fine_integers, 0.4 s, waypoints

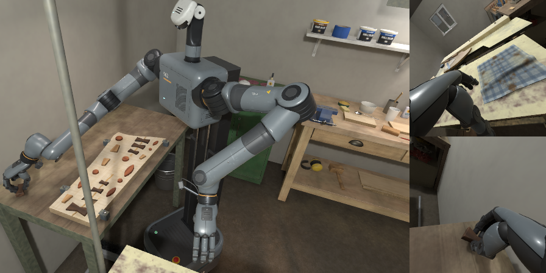R 733 -220 885, 0 0 -100, 97 -23 0, 13, tips 17 33 123, 25 63 124, 6 63 124, -13 41 57. L 323 456 984, 1 0 -100, -60 -80 0, 96, tips 17 13 122, 29 -106 123, 6 -107 125, -18 -107 121. Base. Camera 694 819 1725, -57 -61 -54, -77 63 11
73266,-21990,88522,24596,19507,58,1303,1708,3340,12265,2500,6321,12398,560,6266,12361,-1339,4121,5735,32287,45612,98395,-29812,9865,-79,9600,1688,1263,12196,2906,-10597,12349,560,-10689,12459,-1799,-10703,12099,0,0,0

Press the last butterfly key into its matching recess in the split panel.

67743,-16829,91337,22371,22092,-8,0,1784,4253,11956,2504,5770,12208,560,5740,12170,-1339,4221,5635,32226,45576,98416,-29807,9863,-81,9600,1685,1263,12196,2906,-10596,12349,560,-10688,12460,-1799,-10704,12098,0,0,-1
